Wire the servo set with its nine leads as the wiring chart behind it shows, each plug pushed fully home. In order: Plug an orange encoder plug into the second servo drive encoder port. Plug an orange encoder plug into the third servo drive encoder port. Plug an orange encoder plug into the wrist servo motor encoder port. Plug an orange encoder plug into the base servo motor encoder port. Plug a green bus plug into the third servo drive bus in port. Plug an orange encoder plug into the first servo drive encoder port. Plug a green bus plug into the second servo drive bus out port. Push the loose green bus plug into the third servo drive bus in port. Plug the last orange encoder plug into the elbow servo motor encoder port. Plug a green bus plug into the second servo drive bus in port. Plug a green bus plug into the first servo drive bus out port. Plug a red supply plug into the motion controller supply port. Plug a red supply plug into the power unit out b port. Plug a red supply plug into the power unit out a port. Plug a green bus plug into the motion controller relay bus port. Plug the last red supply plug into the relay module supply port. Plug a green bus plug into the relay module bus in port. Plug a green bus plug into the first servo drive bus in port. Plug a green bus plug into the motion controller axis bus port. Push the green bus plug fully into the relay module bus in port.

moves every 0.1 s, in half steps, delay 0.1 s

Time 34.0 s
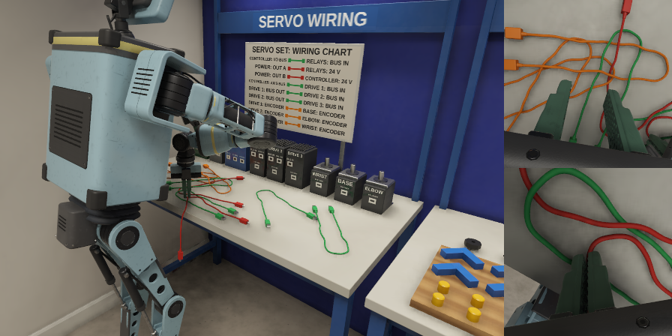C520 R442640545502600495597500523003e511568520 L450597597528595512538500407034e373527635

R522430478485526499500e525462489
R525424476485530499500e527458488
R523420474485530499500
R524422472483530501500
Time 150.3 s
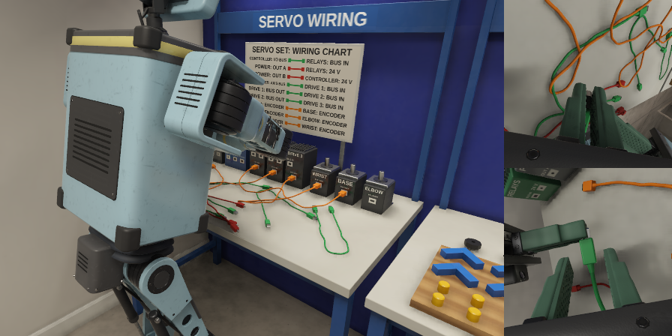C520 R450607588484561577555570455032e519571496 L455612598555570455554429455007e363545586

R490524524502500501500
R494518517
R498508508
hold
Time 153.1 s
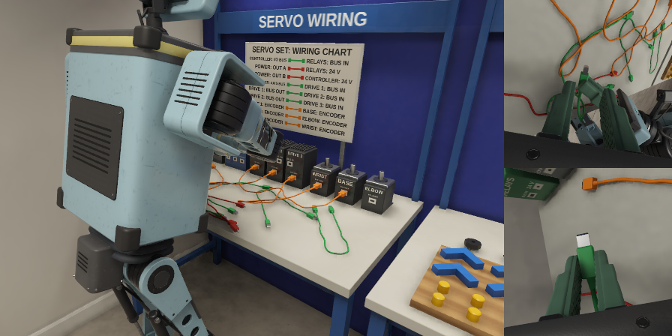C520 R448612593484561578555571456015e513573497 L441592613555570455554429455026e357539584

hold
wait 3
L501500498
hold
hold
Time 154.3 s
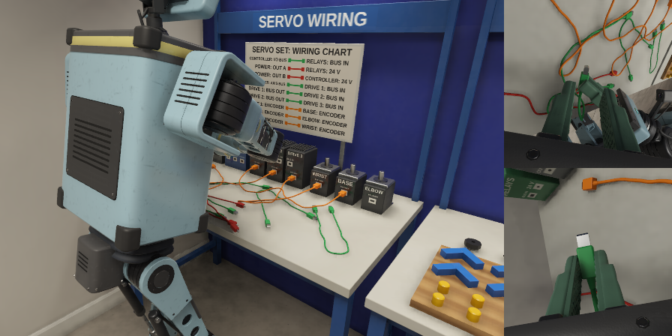C520 R448612593484561578555571456015e514573497 L441592613555570455554429455026e357539585

R502500480 B507508500
R501500477 B509509500
R504500474 B510510500
R505500472 B510511500
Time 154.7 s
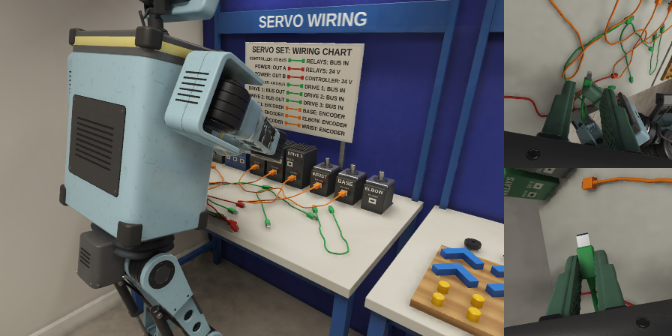C520 R448612593484561578555571456015e516574500 L440592618555570455554429455026e356539589

R503502472 B510511500
R501502471 L500500500 B509511500
R503500472 B509510500
R504500476 B509509500
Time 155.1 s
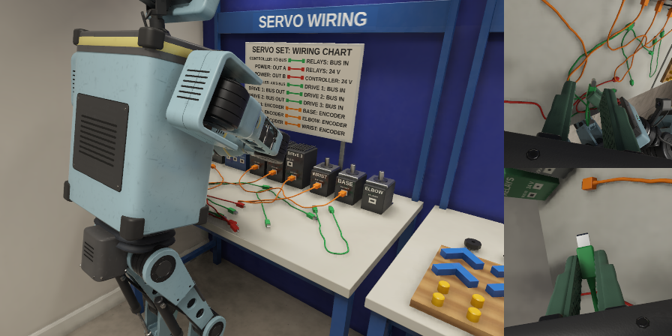C520 R448612593484561578555571456015e519576504 L440592625555570455554429455026e355539596

R502500480e513498494 B508508500
R503500484 B506507500
R502498486 B504505500
R501500490 L499500497
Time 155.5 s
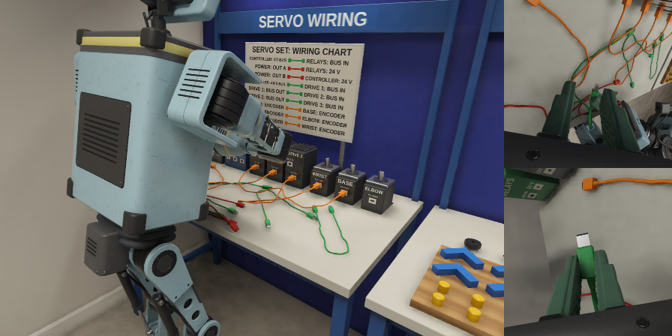C520 R448612594484561578555571456015e521576507 L439592630555570455554429455026e355539601

B501501500
hold
hold
hold
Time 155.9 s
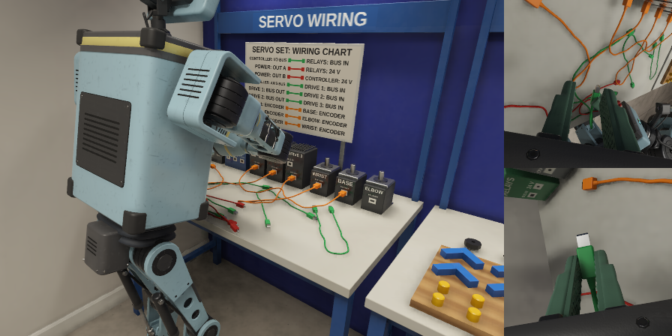C520 R448612593484561578555571456015e522577507 L439592630555570455554429455026e354539602

hold
R502498494
R515492473496500494500
R530484449491500489500
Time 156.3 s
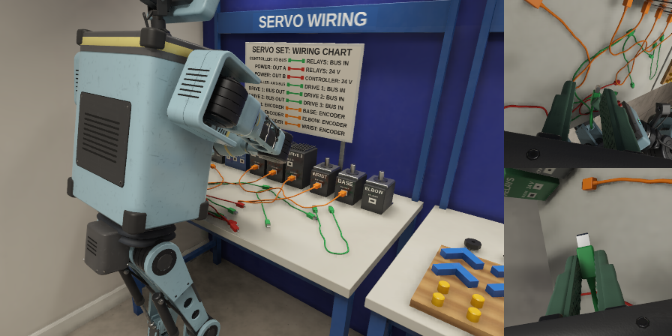C520 R449612593484561578555571456015e522577507 L439592630555570455554429455026e354539602

R544474424487500483500e549470487
R558472407482500479500e557458485
R579478412477500474500e563450483
R601488430473500468500e562446478
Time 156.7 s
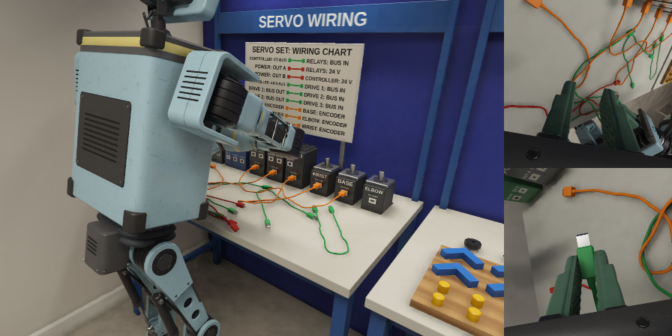C520 R458607578492569572563560450015e532571503 L439592630555570455554429455026e354539602

R617500465473500468500e556446478
R625512497474500470500e547448480
R628520515474502470500e535454484
R625520522476502471500e525458489
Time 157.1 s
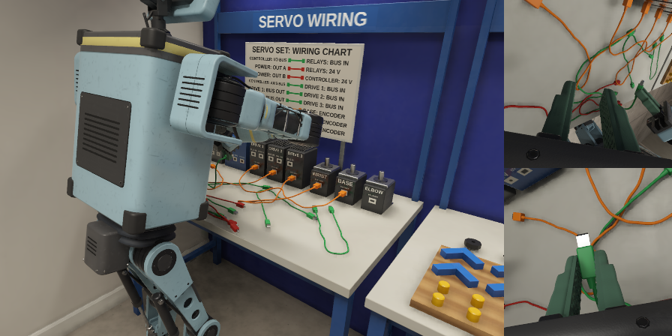C520 R482607569509581558574533441015e544560499 L439592630555570455554429455026e354539602

R622522525477500474500e516466495
R615524529478500476500e509476499
R596524536485500482500e501486504
R575526540491500489500e493496508
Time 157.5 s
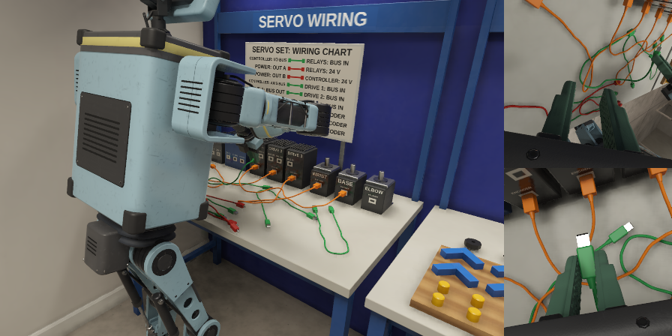C520 R509612575527586543577507437015e548553497 L439592630555570455554429455026e354539602

R555528539496500492500e490506511
R536522537e488508511
R516514522
hold
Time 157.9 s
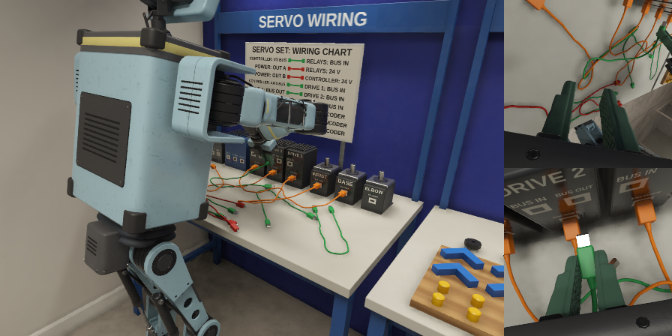C520 R522618583532587538578499437015e546553499 L439592630555570455554429455026e354539602

hold
hold
hold
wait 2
R513502506499500502500
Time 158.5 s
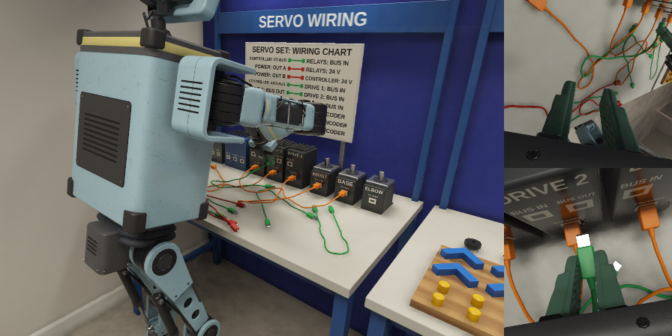C520 R522618584532586539578499437015e546553499 L439592630555570455554429455026e354539602

R523502514
R522502518
R515500518
R511500516
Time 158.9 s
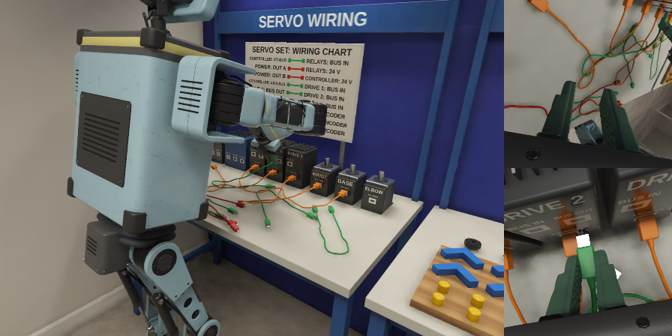C520 R526618587531587539578500437015e546553500 L439592630555570455554429455026e354539602

R510498514
R510500514
R512500514
R516500516
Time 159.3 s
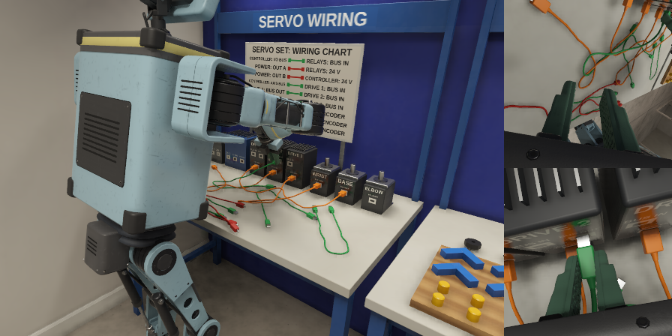C520 R528618590531587539578500437015e545553501 L439592630555570455554429455026e354539602

R517502518
R518502516
R511502510501500498500
R507502504
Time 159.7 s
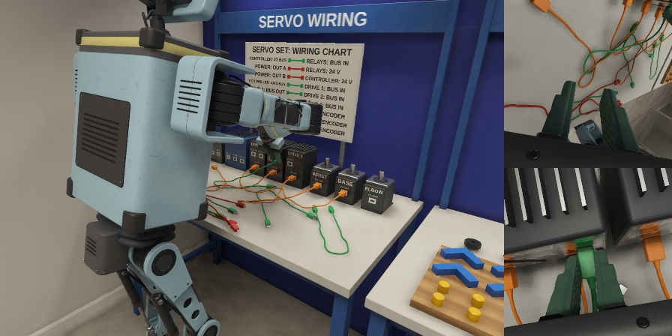C520 R530618592531587538578500437015e543554502 L439592630555570455554429455026e354539602

R501502498e505494497
R501502496
hold
R501500498
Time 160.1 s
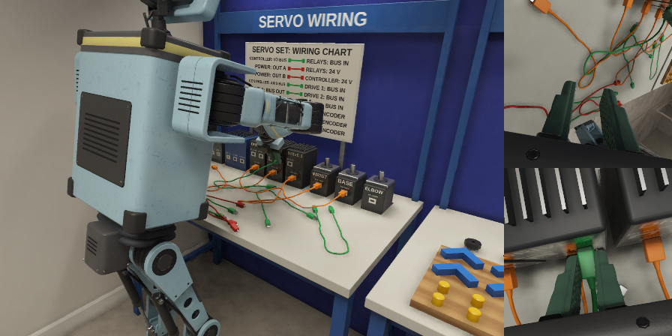C520 R530618592531587539578500438015e544553502 L439592631555570455554429455026e354539602

hold
R501500498499500502514
R501500498499500502510
hold
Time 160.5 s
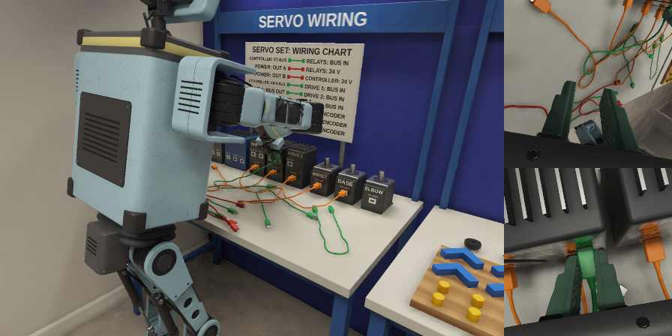C520 R530618592531587539578500438015e544553502 L439592631555570455554429455026e354539602

hold
hold
hold
R499496497
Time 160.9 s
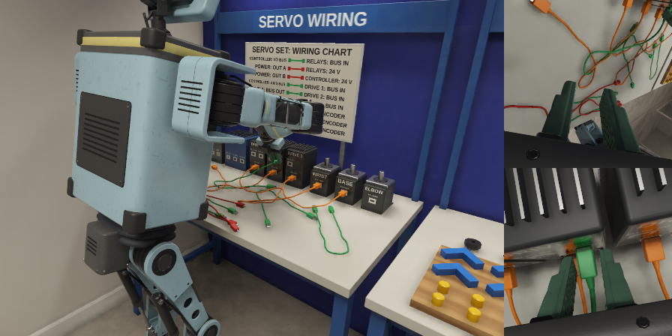C520 R530618592531587539578500438025e544553502 L439592630555570455554429455026e354539602

R492476491
R485452482
R472434463498502499500
R458428442495504503540e525460483
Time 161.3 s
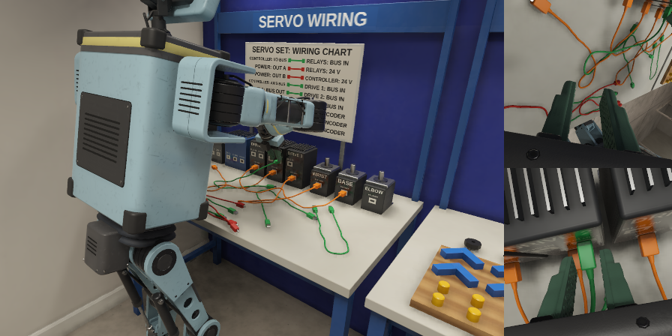C520 R528613589531587539578500438025e546550500 L439592631555570455554429455026e354539602

R455450414486508512540e528468473
R460484390477516520535e529490463
R466508379472522527500e530508455
R472524381469522530500e529518451
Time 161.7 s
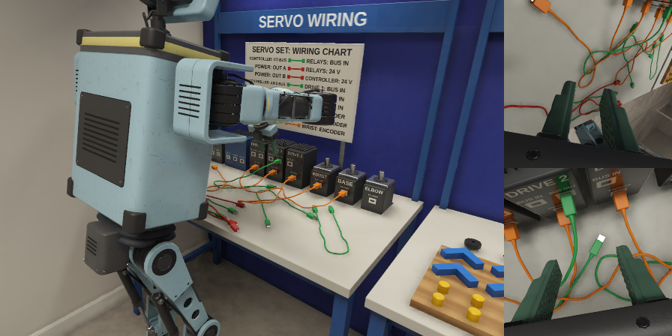C520 R519603571526592528574500432063e552545494 L439592631555570455554429455026e354539602

R477524402474518527500e524520458
R483518431480514521500
R490510461
R497502489497502503500
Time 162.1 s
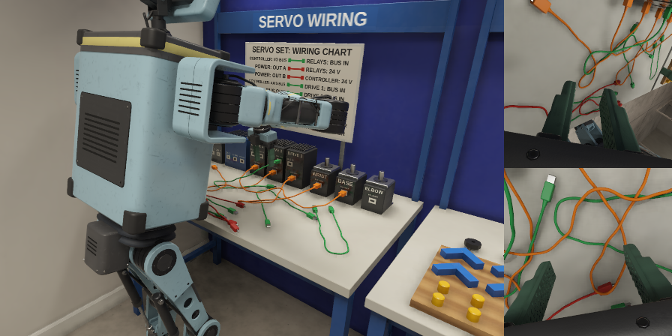C520 R514607550510599509564500423069e558548485 L439592630555570455554429455026e354539602

hold
hold
R521494480501496498500 L520510483506502502508
R547486459503492497500 L542518468513504506500
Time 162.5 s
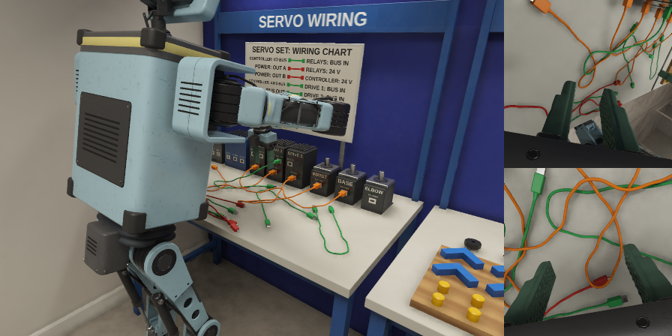C520 R514607549509599507563500422069e558549484 L439592630555570455554429455026e354539602

R571480439506490496500 L564524452520508509500
R584478424506488496500 L578530443525510508500
R589478420506486496500e534472377 L583534439527510507500e545496517
R589476420506484494500e523468371 L585534440528512505500e555494518
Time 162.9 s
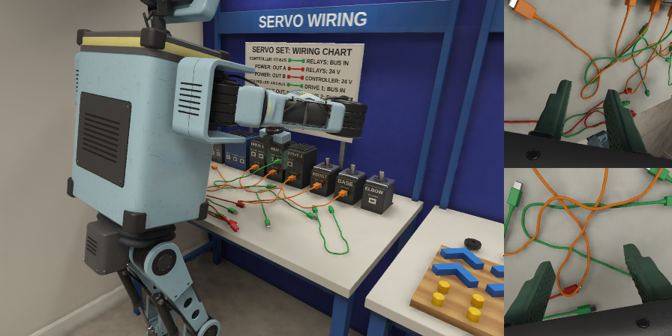C520 R528603536511599511569500427069e566546466 L452597621549579463555439443034e359540604

R590474418504484493500e510472368 L585532440528512503500e566496517
R590476418504486493500e499478367 L586534438528512503500
R589476420506486494500e486480369 L588532438531514502500
R592478419506484496500e475482372 L588534436531514502500
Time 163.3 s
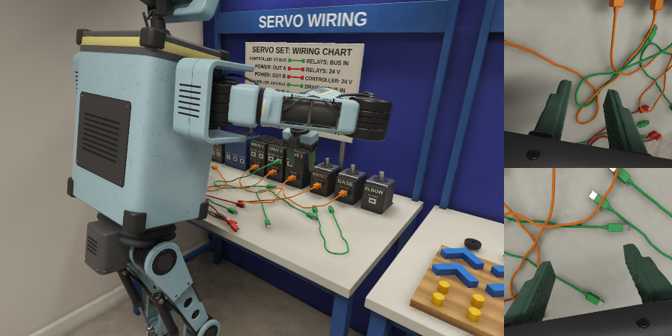C520 R548598519514597517577500436069e568539437 L471605607543587477551455427034e373539608

R591472421508484494500e465480377 L590526439530516497500
R584478424506486494500e462484397 L588534438530516497500
R566480440506490496500 L587532440531516495500
R550486457503492497500 L589528441530518493500
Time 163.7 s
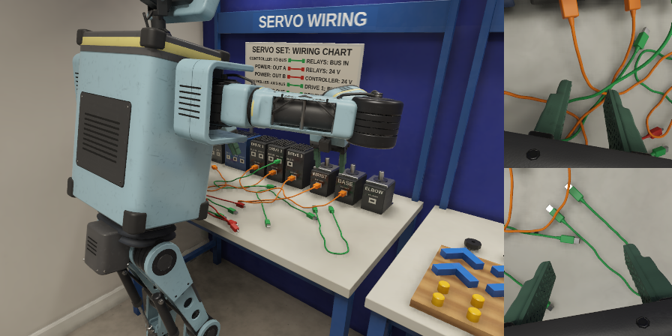C520 R568593501516596524584500445069e562536411 L491612593541591492542474413034e395539609

R526494477 L590532439530518493500
R508498494 L589534441530518493500e602524466
R500500500500500500500 L574546453523516493500e585530465
L559556469517512493500
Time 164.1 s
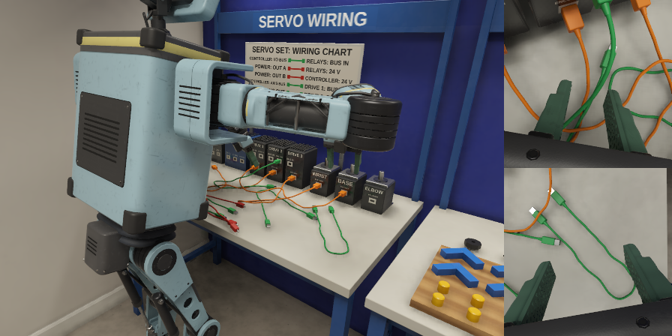C520 R574591495516595526586500449069e558535404 L510619580546589507528493404034e418544603

L534558486509506497500
L515550499
L503532503
hold
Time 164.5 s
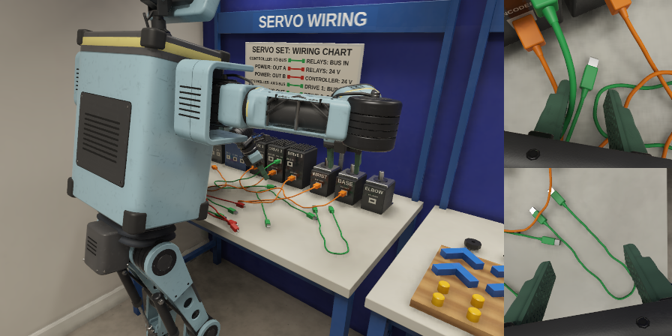C520 R574591495516595526586500449069e558535404 L519631575549587511522500403034e427552597

hold
hold
hold
L499502502
L499502504
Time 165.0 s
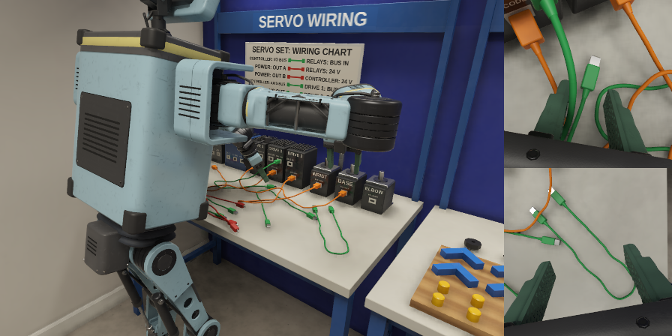C520 R574591495516595526586500449069e558535404 L519632575549587511523500403034e427553597

hold
hold
hold
L489476496500500500504
L475454494e479468518
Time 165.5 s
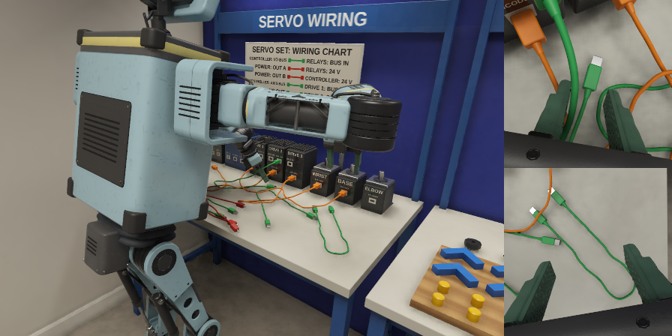C520 R574591495516595526586500449069e558535404 L519632576549587511523500403034e427553597

L466440493e472458522
R500500500 L468438489500498500497e473460518
L490452480500484500500e501478503
L516472471500470500500e537498485
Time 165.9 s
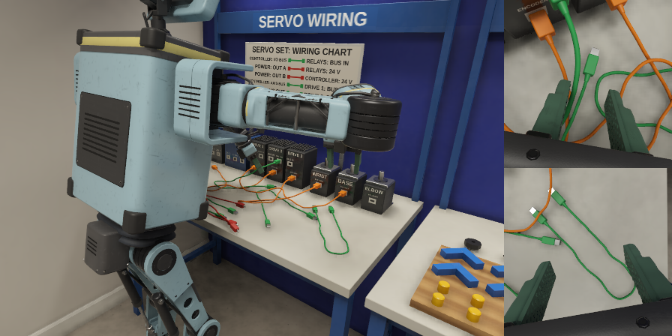C520 R574591495516595526586500449069e558535404 L513620574549586511523500403035e422546601

L533490464500462500500e559514469
L540502469502462501500e564520460
L535526484500472500500e550526464
L525550502500484500500
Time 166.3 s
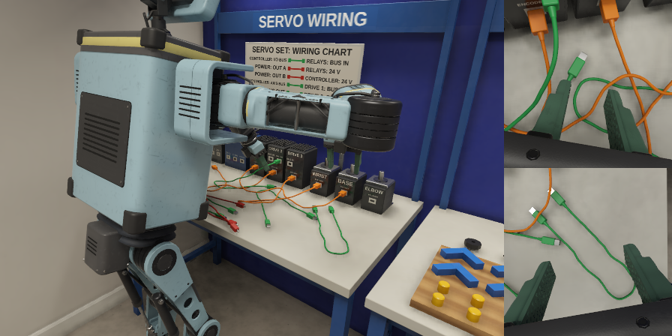C520 R574591495516595526586500449069e558535404 L518617567544586524547500412035e432547596

L515558518
L509554524500498500500
L501540530
L494524530
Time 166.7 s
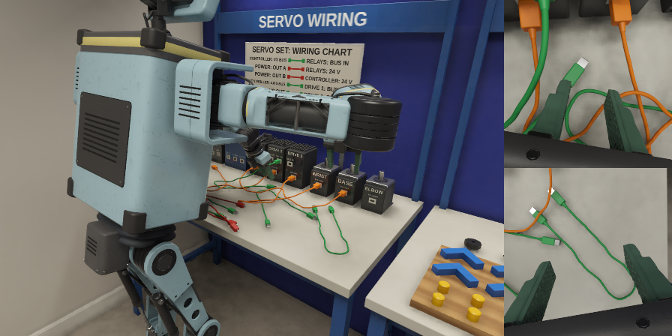C520 R574591495516595526586500449069e558535404 L522628570542587527554500416035e436555591

L493512521
hold
hold
hold
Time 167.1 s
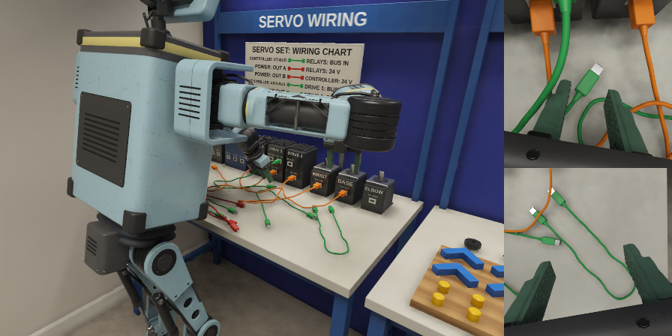C520 R574591495516595526586500449069e558535404 L522632574542587527554500416035e434556592

L505514504496500505496
L510530508492502512500
L511534506492502510500e518508483
L510530503e513508487
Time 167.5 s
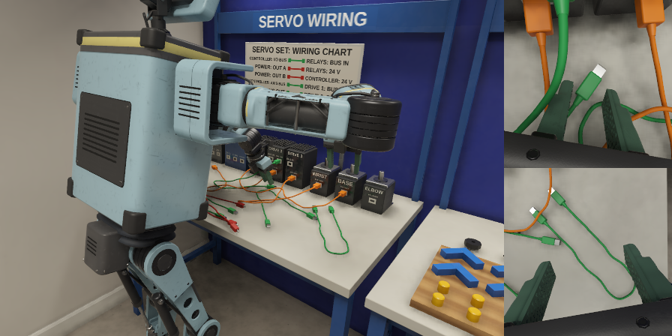C520 R574591495516595526586500449069e558535404 L523636575538590523553499415031e435558591

L504520501
L500510500
hold
L500502500
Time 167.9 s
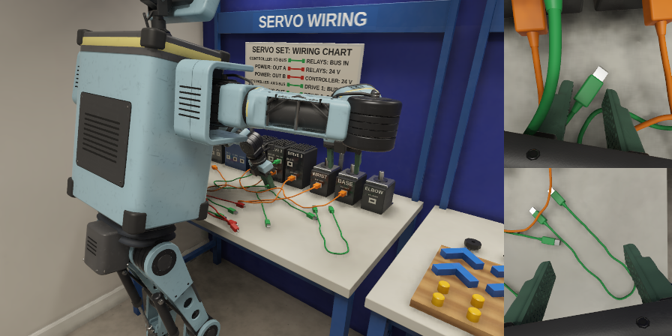C520 R574591495516595526586500449069e558535404 L524639575537590523553499415031e437559589

L500502500500500500469
hold
hold
hold
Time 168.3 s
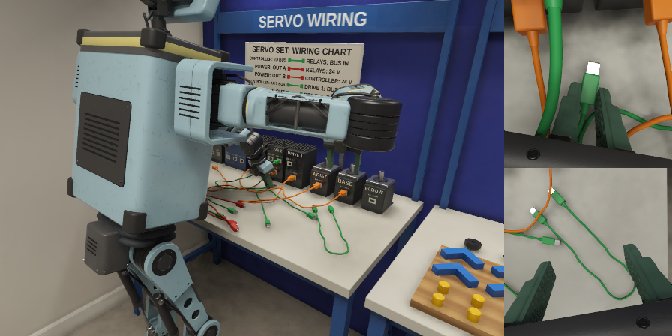C520 R574591495516595526586500449069e558535404 L524640575537590523553499415015e437559589

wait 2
L498478499
L498456499
L495444496
L492448493
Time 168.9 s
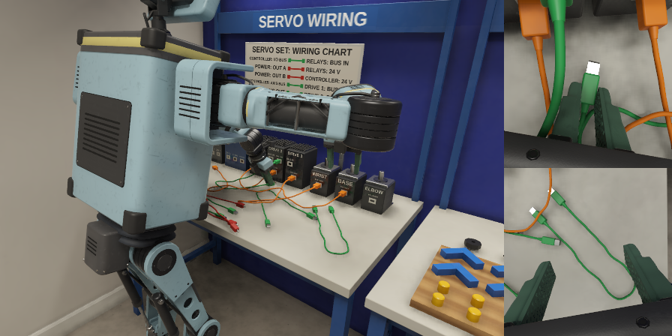C520 R574591495516595526586500449069e558535404 L524635575537590523553499415015e436557590

L495466496
hold
hold
hold
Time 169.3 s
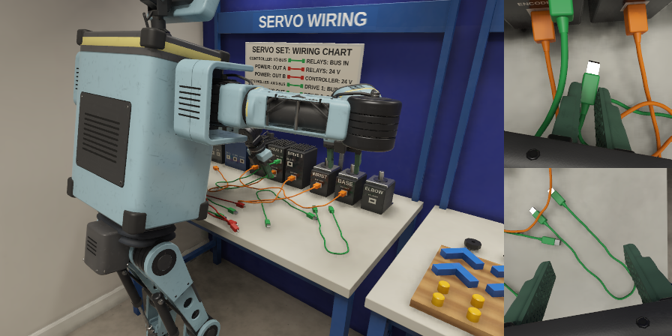C520 R574591495516595526586500449069e558535404 L522628575537590523553499415015e435553592

hold
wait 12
L508482490501490498500e513486494
L514464477501480498500
L524444466503470497500
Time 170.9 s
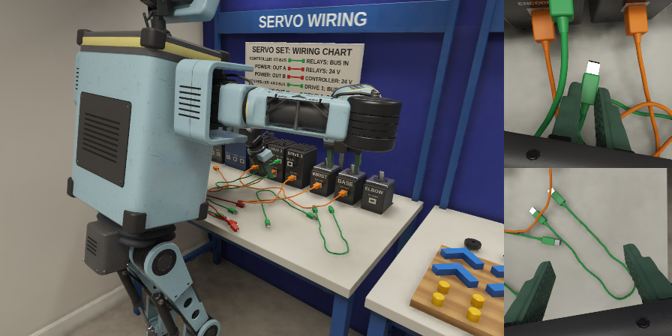C520 R574591496516595526586500449069e558535404 L523626574537590524556499417015e436552592

L531440464505464497500
L540456486505468497500
L544484512503478497500
L537506527501488498500
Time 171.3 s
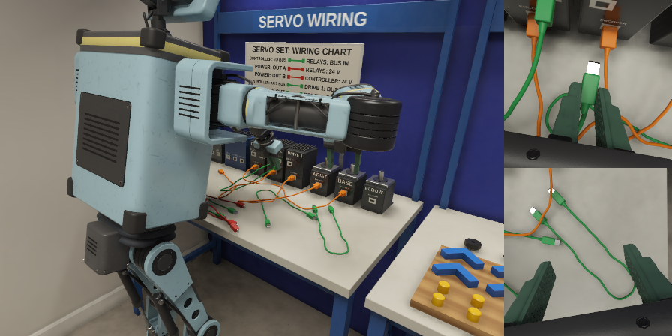C520 R574591495516595526586500449069e558535404 L530615568532588534573500432015e446548585

L527514528
L514510515
L504502506
hold
